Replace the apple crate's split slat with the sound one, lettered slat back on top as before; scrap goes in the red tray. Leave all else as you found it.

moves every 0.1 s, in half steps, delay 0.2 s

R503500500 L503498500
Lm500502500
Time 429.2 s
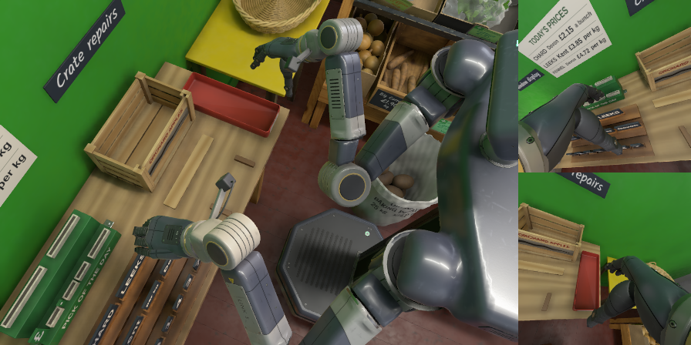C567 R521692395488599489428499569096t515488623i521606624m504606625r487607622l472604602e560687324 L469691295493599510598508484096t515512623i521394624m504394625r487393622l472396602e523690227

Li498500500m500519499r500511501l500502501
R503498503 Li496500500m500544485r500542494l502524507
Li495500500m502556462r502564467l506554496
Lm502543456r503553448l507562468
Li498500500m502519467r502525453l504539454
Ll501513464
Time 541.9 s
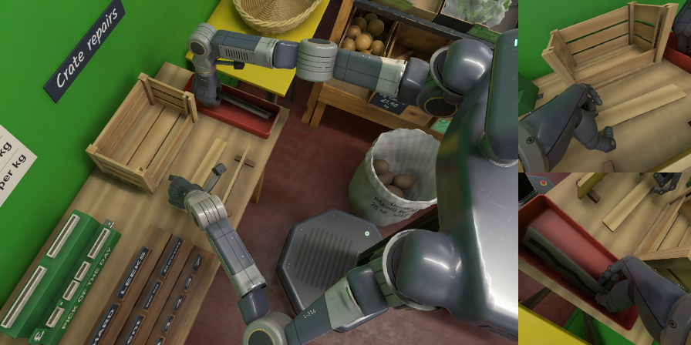C567 R484753423520587545474549417013t515531625i524560625m504558625r490543556l478542551e549682403 L469756345516593534591500458031t516484607i516422608m506457574r490460566l479461560e521706245

R499456490497502503500t500496500m502508500r500498507l500499503 L503528500e498502507
R502450493494508505500l501498505 L502522499500500500500t500497500i500504500
R505454496492510507500r500499503l500500503 L503512500t501495499i501505500
R506462498495508507500r500500502l500500503 Li501505500
R504478499r500500502l500500503 Lt501495500i501505500
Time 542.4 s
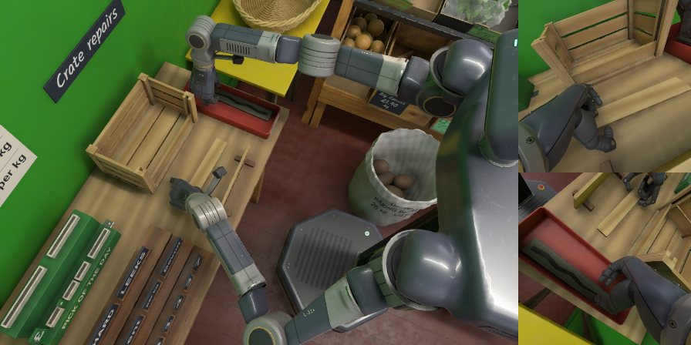C567 R483744421520588543471547417025t515527625i524567625m506566625r490541562l478540554e551682407 L469761345516593534590500457030t516484607i516423608m506457574r490460566l479461560e522707246

R504494499498502501500l500500502 L502500499i500505500
Rr500500502l501500501 Lt500501500i500501500
Rr500500502l501500501 Lt499498499i500503498m500500499r500500499l500500499
Lt500494498i501506497m500500497r500500497l500500497
Rl500499501 Lt500491498i501508497l501500497
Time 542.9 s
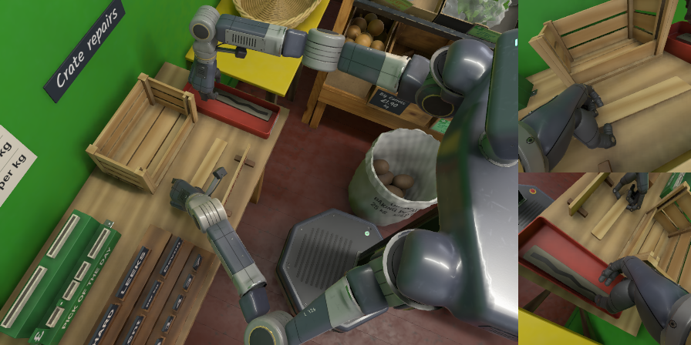C567 R483740421519590540467544417025t515526625i524567625m506567625r490540565l478540559e554683411 L469762345516593534590500457023t517480607i517428608m506457574r490460566l479461560e522708246

Lm500500497r500500497
Lt500490498i501510498m500500497r500500497l501499497
Lm500500497
Li502510497m500500497r500500497
Lm500500497r500499497l500500498
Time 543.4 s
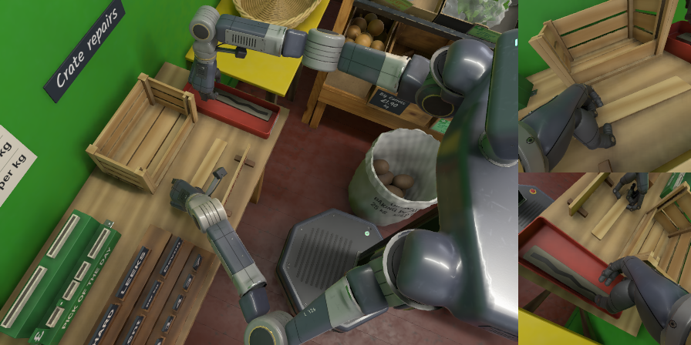C567 R483740421519590540467544417025t515526625i524567625m506567625r490540566l478539560e554683411 L469762345516593534590500457022t517479607i517429608m506456569r490460562l479460556e522708246

hold
R504484499497504503500 L503494500m500500497r500499497l500500498
R504456499491512511500 L503480500
R505430503485518516500e529496541 L502458499502500499500
R507416505484522519500e531492542 L503436500506500498500m500499498r500499499l500499499
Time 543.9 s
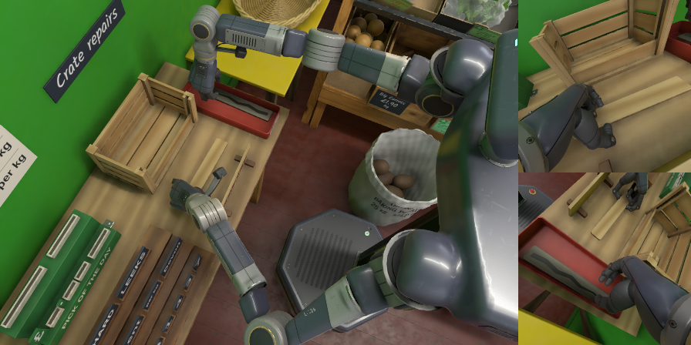C567 R483737421518591538464542417025t515526625i524567625m506567625r490540566l478539560e556683414 L469761345516593533590500457022t516479607i517429608m506456565r490459558l479460553e522707246

R505410503483524520500e531492536 L511422498507500489500
R506410500480524520500 L526416496502498477500
R504410502480524520500 L534416497495498470500t501490496r499499499l500499499
R505412503483526520500 L544424499489498465500e462446514
R506416500483526520500 L547430499486498465500e462444520
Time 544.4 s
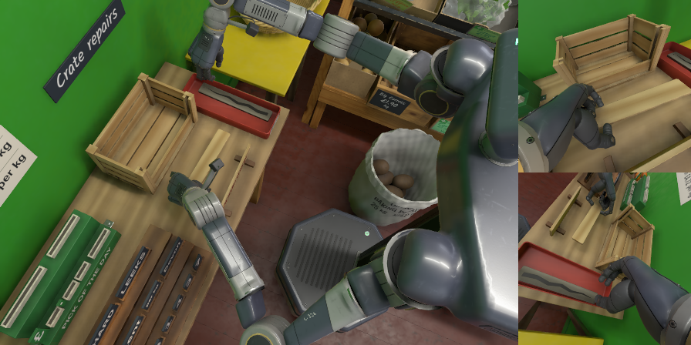C567 R483714421507598519441519422025t515526625i524567625m506567625r490540566l478539560e565682424 L473742345526590536590490458022t516479607i517429608m506455563r490458557l478459552e517699244

R509420495480524520500 L547430499484500466500e467450523
R513430484480524520500 L547432497486500465500e470450526
R518444472483524520500 L547432497486498465500
R525462455483524520500 L547434497486498465500
R530476443483524520500 L546434498486498465500
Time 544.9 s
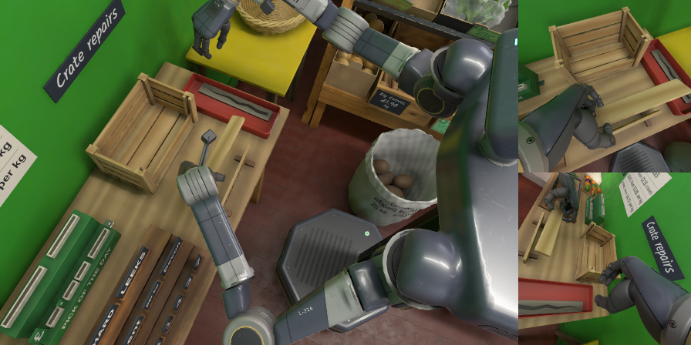C567 R484693419490600502422494437025t515526625i524567625m506567625r490540566l478539560e572686429 L486723344554581525582457463022t516479607i517429608m506455563r490457556l478458551e509685249

R534488432480524520500 L543438498485498468500
R537494423480524520500 L537446497488498471500
R539500419480524520500e539570475 L527462498493500480500
R539502416483524520500 L513482497
R541500415483524520500 L503496497499500498500
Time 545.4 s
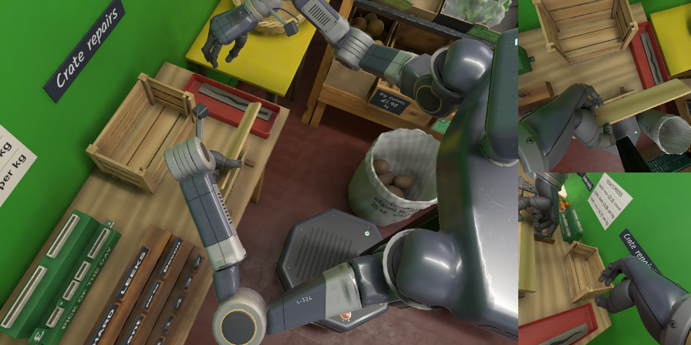C567 R492689401470595490414469460025t515526625i524567625m506567625r490540566l478539560e583705425 L498706343574564518567431472022t517479607i517429608m506455563r490457556l478458551e505677255

R539500416480524520500
R539500416480524520500 L502500499
R538502415483524520500
R539502416483524520500
R538502418482524518500
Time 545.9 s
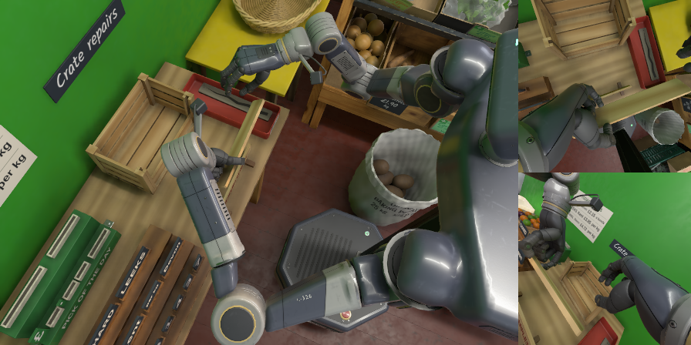C567 R501689378450585483416448488025t515526625i524567625m506567625r490540566l478539560e591723410 L499705343576563517565429473022t517479607i517429608m506455563r490457556l478458551e505677256

R537504421480524520500
R534510426481526521500
R530518440483524520500
R523528459486522517500
R515528477492516512500
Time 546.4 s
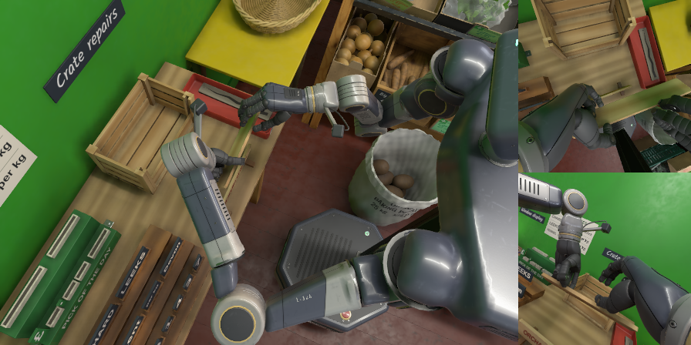C567 R510690357431570483428433517025t515526625i524567625m506567625r490540566l478539560e605737384 L499705343576563517565429473022t517479607i517429608m506455563r490457556l478458551e505677256

R508516491497508505500
hold
R500500503
hold
R497502503503498500500t500505500i500495500m500496500
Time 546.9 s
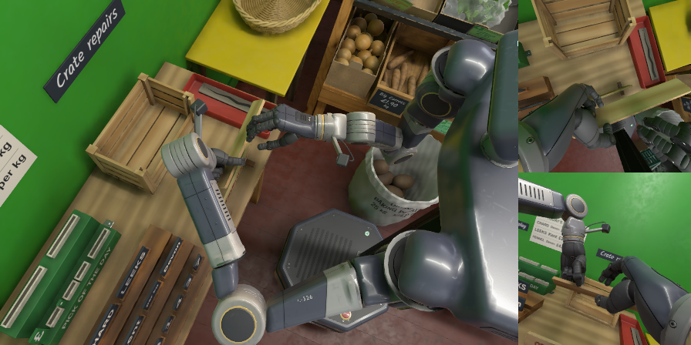C567 R512694352425564486435429527025t515526625i524567625m506567625r490540566l478539560e617738374 L499705343576563517565429473022t517479607i517429608m506455563r490457556l478458551e505677256

R488510505506496500500
R481516508507496499500m500496500
R478520511506496498500t500505499
R478518511t500503500i500497500m500497500
R484518509t500505500i500495500m500496500
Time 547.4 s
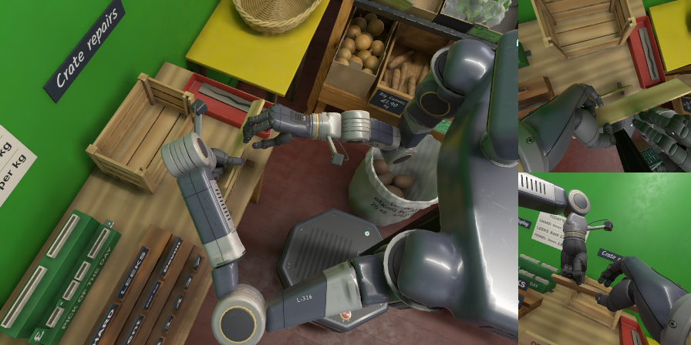C567 R509697353425565486433429523016t515531625i524562625m506563625r490540566l478539560e616738374 L499705343576563517565429473022t517479607i517429608m506455563r490457556l478458551e505677256

R490514506i500495500m500496500
R495508504t500505500i500495500m500495500
R498502501t500505500i500495500m500495500 Lt502490496i501509497
Rt500500499i500494500m500495500
Rt500504498i499498499m500499499
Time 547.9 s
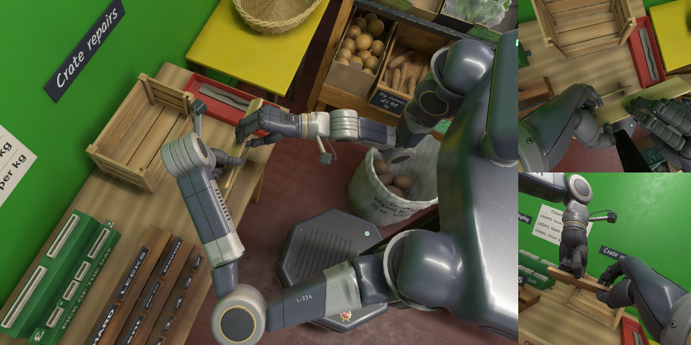C567 R505701355426566486433429522006t515536625i524557626m506558625r490540566l478539560e617739374 L499705343576563517565429473022t517479607i517429608m506455563r490457556l478458551e505677256

Rt501512496i499495498m500497498r500500498l501500498
Rt502520494i498494497m500496497r500500497
Rt502519493i498492496m500494497l501501497 Lt500495499i500505499
R498500501i498490496m499493496r500500497 L498500501t500500501i500501500
R497500503t502517494m499492496r500500497l501500497 L497502503t500502500i500499500
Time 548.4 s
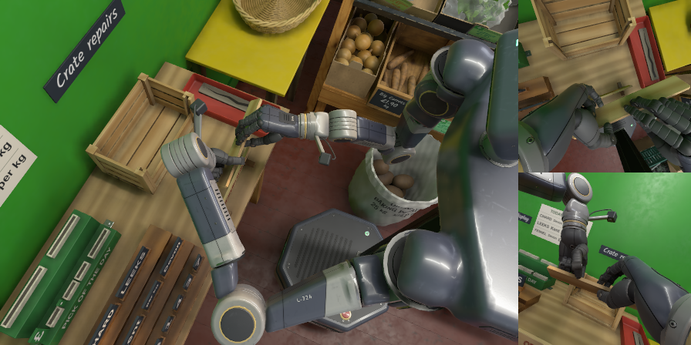C567 R505701355426566486433429522003t515538624i524556626m507557625r490540564l479539558e616739374 L499705343576563517565429473022t518479606i517429608m506455563r490457556l478458551e505677256

R495500504l500500498 L495502504t500503500i500497500
R497500503t503517494r500500497l500500498 L488492505t499504500i500495500
R497500503l500500498 L475478508t499505501i499493500m500501503r500501502l500501501
R482504507499500496500 L459470504501500504500t499503500i499495499m500500506r501503503l500500503e492468518
R458510515493502485500r500501497l500501498 L441474495505500509500t499502500m500500506r500502506l500501503
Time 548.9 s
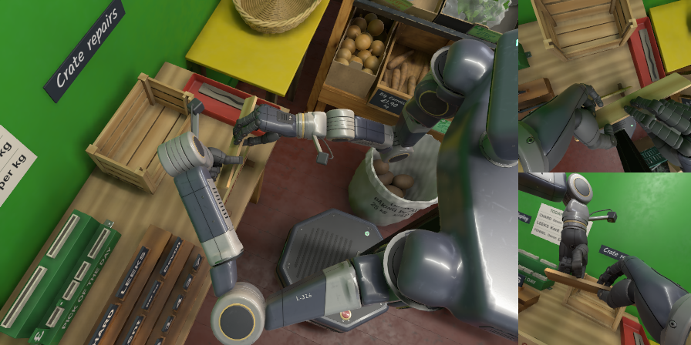C567 R503701356426566486433429522003t514538624i524555626m506557625r490540560l479540555e615738375 L496704344576563517565429473027t517482607i517425608m506455563r490457556l478458551e504675258

R436514523488502476500e394474588 L425480486509500516500m500500506r500501504l501502506
R423516529485504470500e383458587 L414484479510500521500m500500505r500500503
R417518532485504468500r500501499l500501499 L408484473510500523500m500501505r500500502l500500503
R415516530484504469500 L410484472511500525500r500500502l500500502
R417516532484506469500 L411484470512500524500r500500502
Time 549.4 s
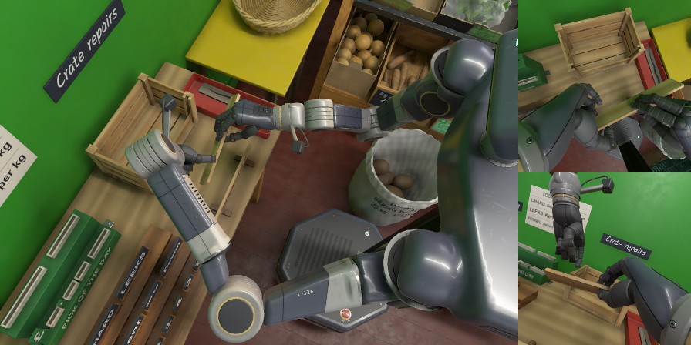C567 R488706361439577481421446530003t514538624i524555626m506557625r490541557l478541552e589730394 L476699341567571521573440468032t516485607i516421607m506456572r490460562l478461557e503670259

R417516532484506469500t504517493r499501499l500501499 L413484472511500522500r500500502e500486503
R417518532484504469500 L411486473510500523500r500500502l501500501e496482511
R415520533484504469500 L410486475510500523500r500500502e497484515
R420518532485504470500 L420488477511500522500e496488517
R431514527488504474500 L435488479508500519500
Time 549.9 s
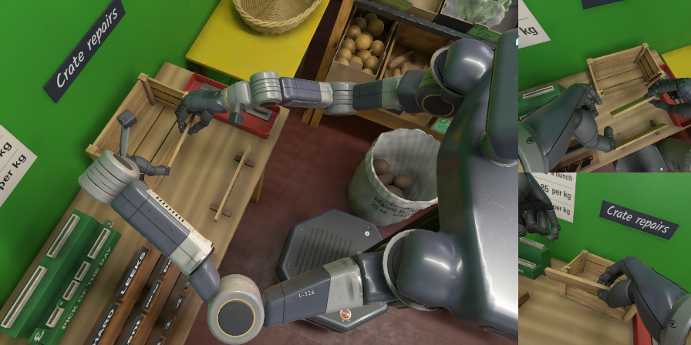C567 R465712369464588470411477539003t515538624i524555626m506557625r490542556l478542551e566713400 L450695333551581528584460463031t516485607i516421607m506457574r490460565l478461559e503666260

R453508519493502482500 L459490485506498513500
R482506507496500493500 L485496495
R500502503
hold
hold
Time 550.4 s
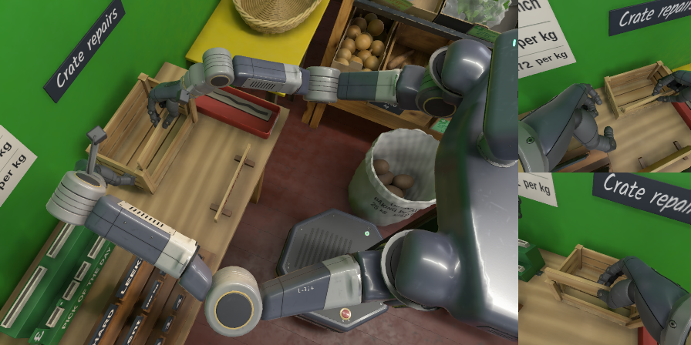C567 R452715374480591463409497542003t515538624i524555626m506557625r490542556l478542551e557703399 L436694330541585533588472461031t516485607i516421607m506457574r490460566l479461560e502664262

hold
hold
R501500502 L506500500
L507498502
hold
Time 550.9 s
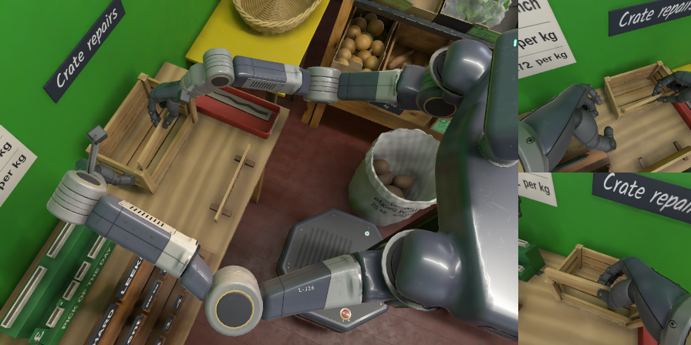C567 R452715374479591463409496542003t515538624i524555626m506557625r490542556l478542551e557703399 L436694330541585533588472461031t516485607i516421607m506457574r490460566l479461560e503665262

hold
Rt504517494i497490496r500501500
R503498500500502500500
R504502499504508499500
R507504496509512498500
R506504495506508498500
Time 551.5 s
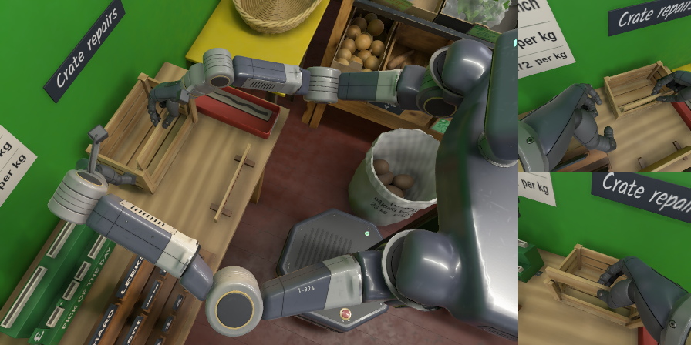C567 R452715374479591465410496544003t515538624i524556626m506556625r490543556l478542551e557703399 L436694330541585533588472461031t516485607i516421607m506457574r490460566l479461560e503665262

R505502496
R503502500
R504502502
R504510502
R503516500
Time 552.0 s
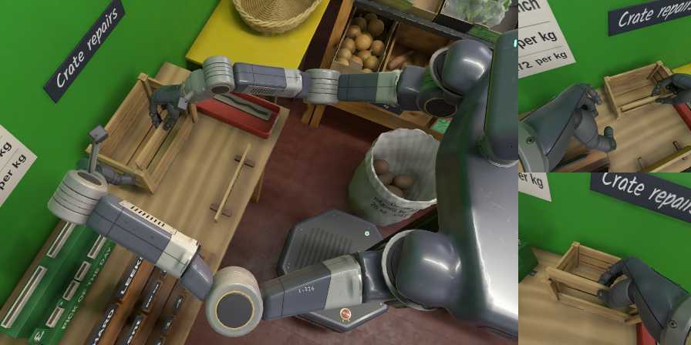C567 R452717374478592468412496547003t515538624i523556626m506556625r490543556l478542551e557703398 L436694330541585533588472461031t516485607i516421607m506457574r490460566l479461560e503665262

R503514500
hold
hold
R501502502500498497500
R503494500500494500500
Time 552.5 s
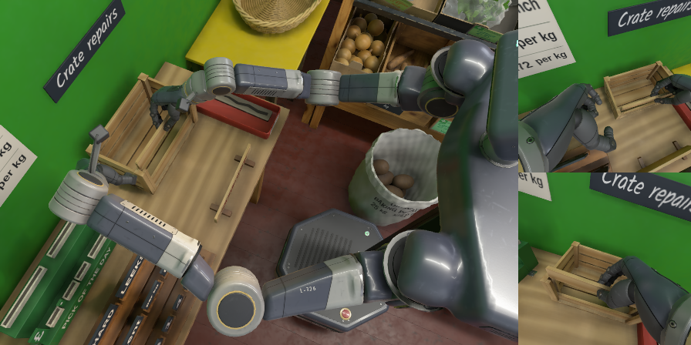C567 R452718374477592468412495547003t516538624i523555626m506556624r490543556l478542551e557704398 L437694330541585533588472461031t516485607i516421607m506457574r490460566l479461560e502665262

R503494500
R503496500
R504500499
R504506499
R503510500
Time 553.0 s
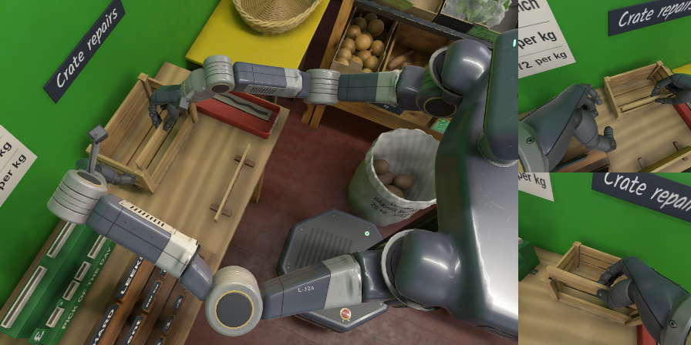C567 R452717374478592467411495545003t516538624i523556626m506556625r490543556l478542551e557704398 L436694330541585533588472461031t516485607i516421607m506457574r490460566l479461560e502665262

R501510502
R503506500
hold
hold
hold
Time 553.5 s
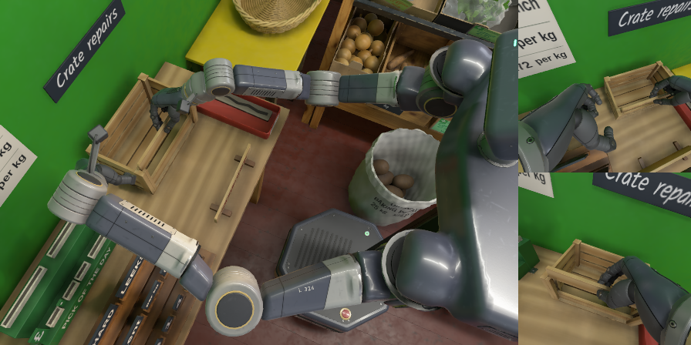C567 R452720374478592467411495545003t516538624i523555626m506556625r490543556l478542551e558705398 L436694330541585533588472461031t516485607i516421607m506457574r490460566l479461560e503665262

hold
Rt502517494
R504496502
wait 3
R502500499499500498500
R502506499
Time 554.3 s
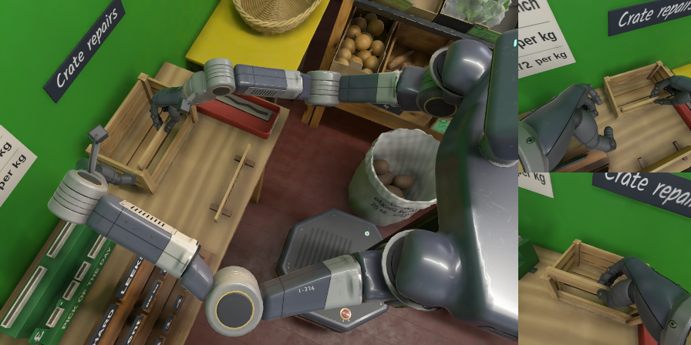C567 R452719374478592467411495545003t515538624i523555626m506556625r490543556l478542551e558705398 L436694330541585533588472461031t516485607i516421607m506457574r490460566l479461560e503665262

R503522500e503500503
R503542500
R503554503
R504558502
R503554500
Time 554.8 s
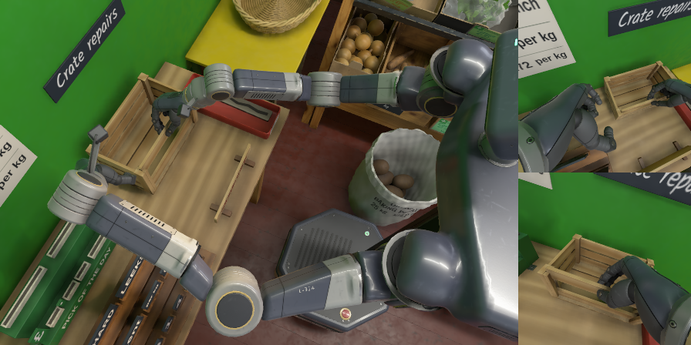C567 R452728374479592467411496545003t515538624i523555626m506556625r490543556l478542551e560707398 L436694330541585533588472461031t516485607i516421607m506457574r490460566l479461560e503665262

R503548500t501513496i499492497m500494498
R503534500t500504499i500497499m500498499
R503522500t500499500i500501500m500501500
R503512500t500498500i499503500m500502500
R503504500t500497500i500504500m500504500
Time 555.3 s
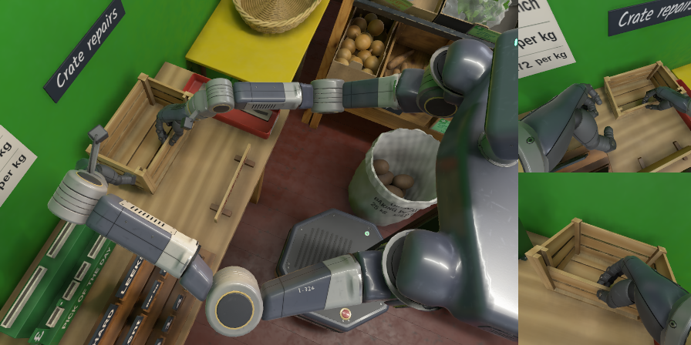C567 R452739374479592467411496545005t515536625i524556626m507557625r490543556l478542551e562711396 L436694330541585533588472461031t516485607i516421607m506457574r490460566l479461560e503665262

Rt500496500i500504500m500504500
Ri500504500r500499501l500499501
R503498500r500498503l501498503
Rr500499503l501498506
R503494500t500497500i500503500m500503500r500499507l501499503
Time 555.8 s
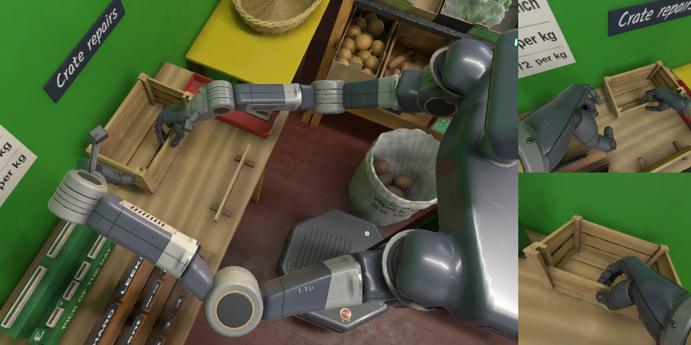C567 R452740374479592467411496545014t515532625i523561626m506561625r490542557l478541552e562712396 L436694330541585533588472461031t516485607i516421607m506457574r490460566l479461560e503665262

R503470500t500495500i500505500m500505500r500499505l501498503
R506444498i500504500r500500504l501498503
R525438489500498500500r500500502l500499504
R547450478499496498500r500500502
R572472464496494498500e529524512
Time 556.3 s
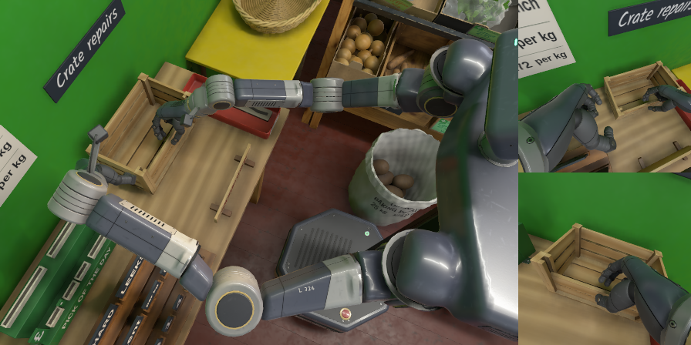C567 R454731373479592467410496544024t515527625i523566626m507566625r490541564l479538558e562710397 L436694330541585533588472461031t516485607i516421607m506457574r490460566l479461560e503664262

R590492454496492498500
R597502451496492498500r500500501
R597506451496492498500
R592518453497494497500
R584532457497494497500
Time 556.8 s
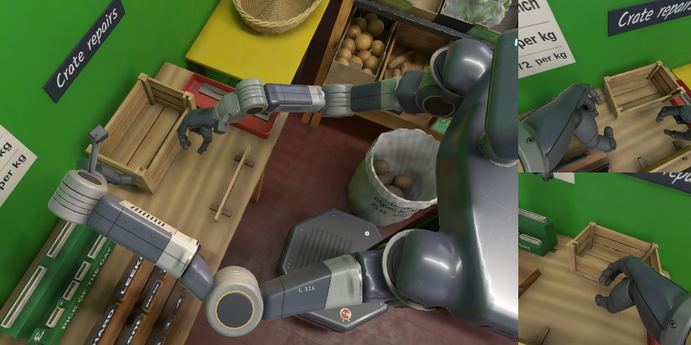C567 R477728361482591463408498539024t515527625i523566626m507566625r490541566l478539560e574721397 L437694330541585533588472461031t516485607i516421607m506457574r490460566l479461560e503665262

R574544460
R565550465e563536478
R555546472
R543538479
R524522488
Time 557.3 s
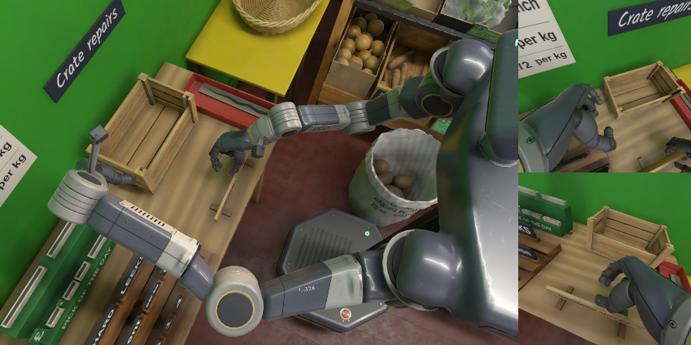C567 R496739351484591461407499537024t515527625i523566626m507566625r490541566l478539560e591732390 L437694330541585533588472461031t516485607i516421607m506457574r490460566l479461560e502664262

hold
R503500500
hold
R501500502t500504500i500496500m500496500
R501506502t500504499i500498500m500499500
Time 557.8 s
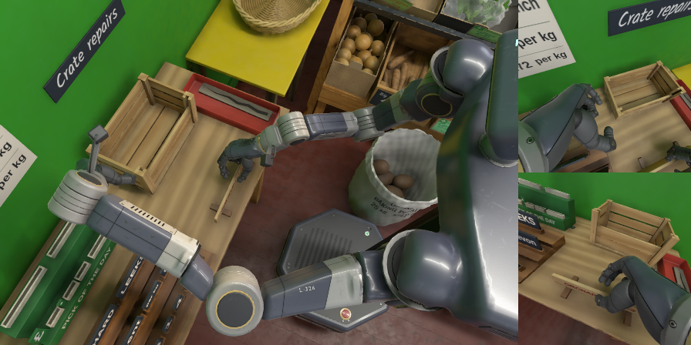C567 R499742349484591461407500537024t515527625i523566626m507566625r490541566l478539560e595734388 L436694330541585533588472461031t516485607i516421607m506457574r490460566l479461560e502664262

R503516500t501509498i500496499m500497499r500500498l501501498
R503522500t500502500i500499500m499500500r500499500l501500500
R501522502t500505499i500497499m500497499r500500499l501500499
R501520502t500499501i500498500m500498501r500500501l500500501
R503518500t500502500i500496500m500496500
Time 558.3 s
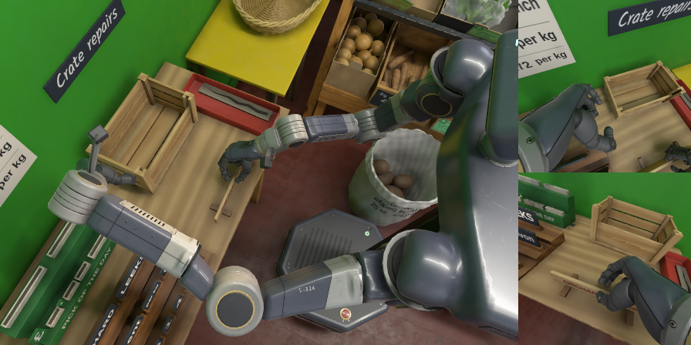C567 R498746349484591461407500537014t515533624i523562625m506564625r490540565l479539559e597735387 L437694330541585533588472461031t516485607i516421607m506457574r490460566l479461560e502664262

R503514500t500502501m500497501r500500501l500500501
R503508500t500503500i500496500m500495500
Rt500503500i500496500m500496500
Rt500504500i500496500m500495500
Rt500499500i500501500m500495500
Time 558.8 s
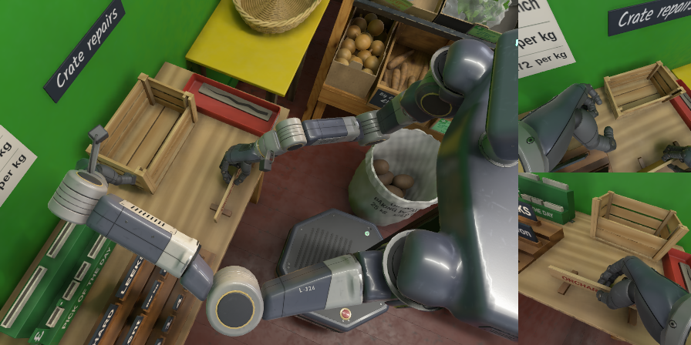C567 R498750349484591461407500537006t515536624i524557625m506558625r490540566l479539560e599735386 L437694330541585533588472461031t516485607i516421607m506457574r490460566l479461560e502664262

Rt500502500i500499500m500499500
R503494500t501509497i499496499m500498498r500500499l500500499
R503470500t501516494i499493497m499495496r500500497l501500497
R503440500498502501500t501518493i498491497m499493496
R503414500t501516494r500500497
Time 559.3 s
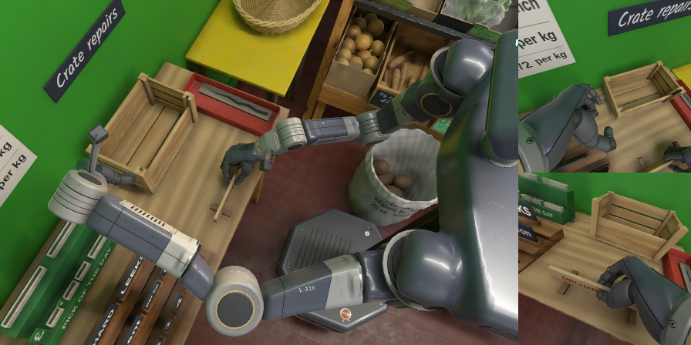C567 R499747349484591461407500537004t515537624i524556626m506556625r490540565l479539559e598735387 L436694330541585533588472461031t516485607i516421607m506457574r490460566l479461560e502664262

R501396502501502502500m500492496r500500497l501500497e431470533
R497390503501504502500e419458535
R488394508501504502500t502516494r500500497
R463414521501502502500r500500497l500500498
R436440536501502502500
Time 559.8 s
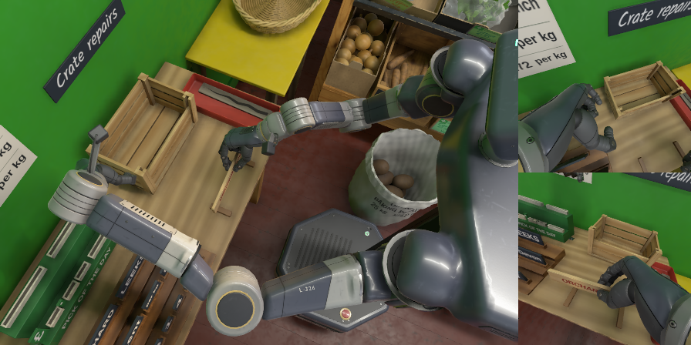C567 R497721350482591462408498540003t515538624i523556626m507556625r490540561l479539555e580726394 L436694330541585533588472461031t516485607i516421607m506457574r490460566l479461560e502664262

R417468547
R408490552498502501500r500501498l500501498
R405500555500502503500
R406500554e462456514
R408500552500502503500r499501499l500501499
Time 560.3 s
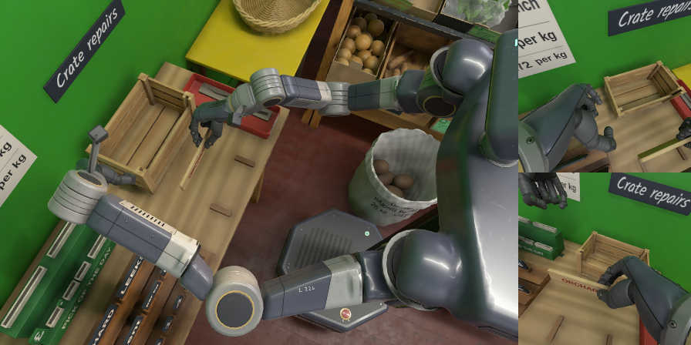C567 R474713362481591463409498541003t515538624i523556626m507556625r490541558l479540552e566714398 L436694330541585533588472461031t516485607i516421607m506457574r490460566l479461560e502665262

R411502553500504503500
R430508541
R452514528i499491496r500502499l500501500
R479512515
R497504505
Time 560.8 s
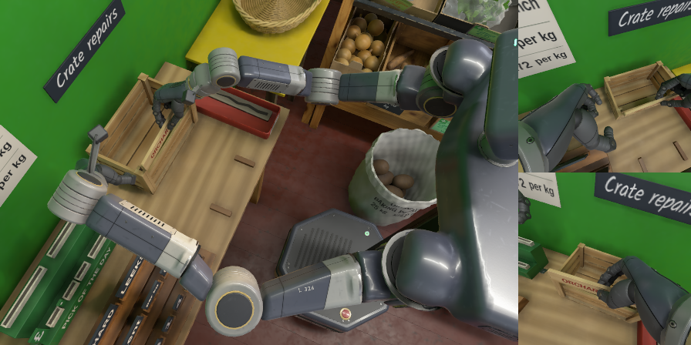C567 R453714374480591463409497542003t515538624i523556625m507556625r490542556l478541551e557703398 L436694330541585533588472461031t516485607i516421607m506457574r490460566l479461560e503665262

hold
hold
R503500500501500502500
hold
R504502502498502501500
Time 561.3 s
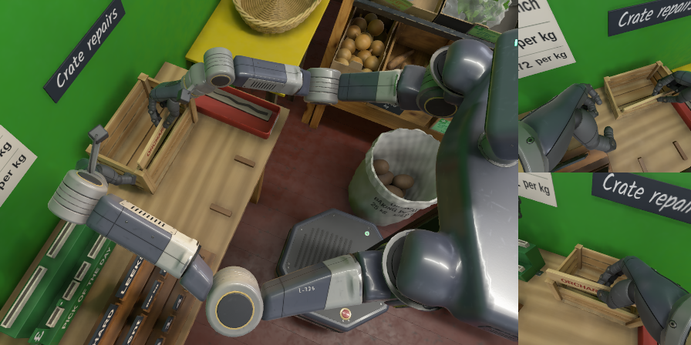C567 R452715374479591463409496542003t515538624i524555625m507556625r490543556l478542551e557704398 L436694330541585533588472461031t516485607i516421607m506457574r490460566l479461560e503665262

R504504502496506501500
R504506502494506502500
R504508499496504501500
R503512500
R503518500
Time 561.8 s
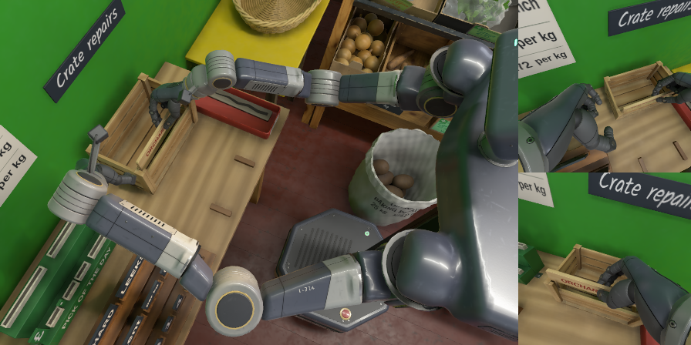C567 R452716374477589461411497546003t515538624i524555625m507556625r490543556l478542551e558705398 L436694330541585533588472461031t516485607i516421607m506457574r490460566l479461560e503665262

R503516500
hold
hold
hold
R503516500
R503534500
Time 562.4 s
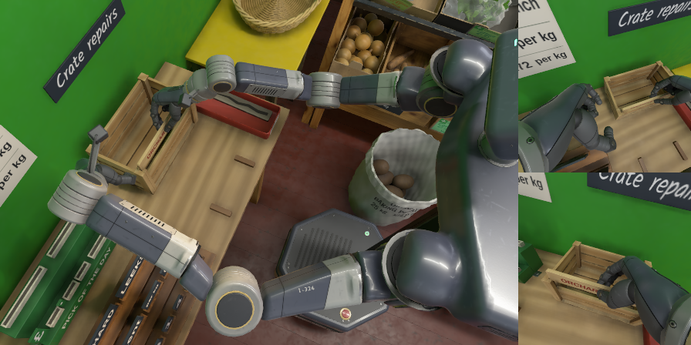C567 R452720374477589461411497546003t515538624i524555625m507556625r490543556l478542551e559707397 L436694330541585533588472461031t516485607i516421607m506457574r490460566l479461560e503665262

R503542500
R503536500t502512496i498494498m499494498
R503528500t501504499i499498499m500498499
R503518500t500499500i500501500m500501500
R503508500t500498500i501502500m500502500
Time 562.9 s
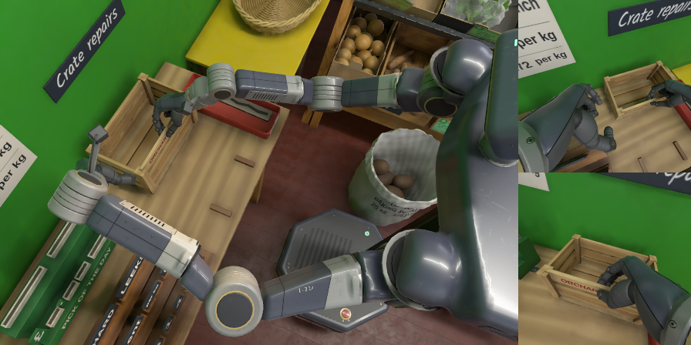C567 R452728374477589461411497546003t515538624i524556625m506556625r490543556l478542551e562710396 L436694330541585533588472461031t516485607i516421607m506457574r490460566l479461560e503665262

R503504500t500497500i501503500m500503500
Rt500497500i500503500m500503500
hold
Ri500503500m500502500r500498503l501498502
Rt500499500i500502500r500497504l501497503
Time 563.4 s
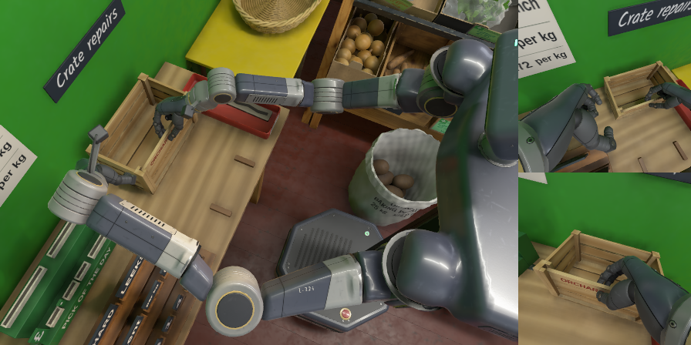C567 R452731374477589461411497546011t515534624i524559625m507560625r490543556l478542551e562711396 L436694330541585533588472461031t516485607i516421607m506457574r490460566l479461560e503665262

R504494502t500496500i500504500m500504500r500499505l501498506
R504476502t500488500i500512500m500512500r500499503e492486509
R506456500t500483500i500517500m500517500r500500502l500500503
R515438505r500500502l500500502
R528428511r500500502l500500502
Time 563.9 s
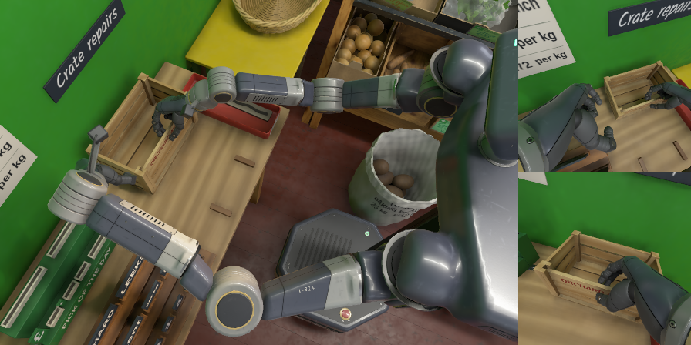C567 R452727374477589461411497546026t515526624i524568625m507568625r490541561l479539557e561709397 L436694330541585533588472461031t516485607i516421607m506457574r490460566l479461560e503664262

R550434518r500500502
R566446525r500500502l500500502
R574454528r500500502
R573458527r500500502
R561466522l501500500
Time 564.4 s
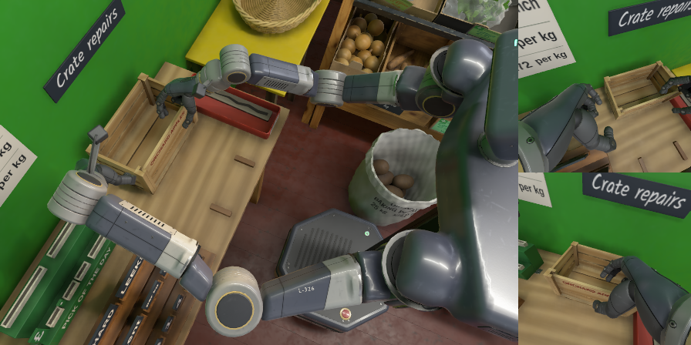C567 R464711379476589461411496546048t515515624i524579625m507579625r490541564l478539559e565710403 L436694330541585533588472461031t516485607i516421607m506457574r490460566l479461560e503665262

R546476516
R525486510
hold
hold
hold
